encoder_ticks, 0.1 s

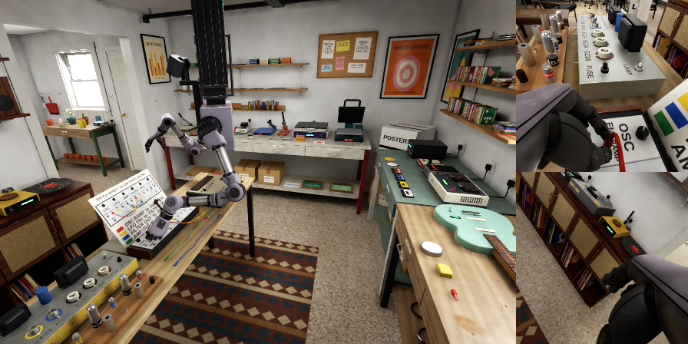R joints 27 25 129 -153 115 -163, 459 -220 1172, 0 0 -100, 100 0 0, 96, tips 15 -12 123, 26 105 124, 5 106 125, -16 106 122, -40 102 103. L joints -27 23 114 -9 -55 108, 377 410 898, 50 -31 -81, -28 -94 19, 0, tips 12 -39 124, 21 -55 125, 5 -45 63, -12 -43 56, -28 -40 51. Torso joints 724. Base. Camera -82 1519 1678, -9 -92 -38, -99 11 -3
2355,2330,3517,309,3358,194,96,15,-12,123,26,105,124,5,106,125,-16,106,122,-40,102,103,1741,2314,3342,1948,1422,3279,0,12,-39,124,21,-55,125,5,-45,63,-12,-43,56,-28,-40,51,724,0,0,2048

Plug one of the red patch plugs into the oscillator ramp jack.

2355,2331,3517,310,3359,194,96,15,-12,123,26,105,124,5,106,125,-16,106,122,-40,102,103,1741,2312,3337,1947,1425,3278,0,17,-61,115,19,-36,116,5,-45,62,-12,-43,56,-27,-40,52,724,0,0,2048
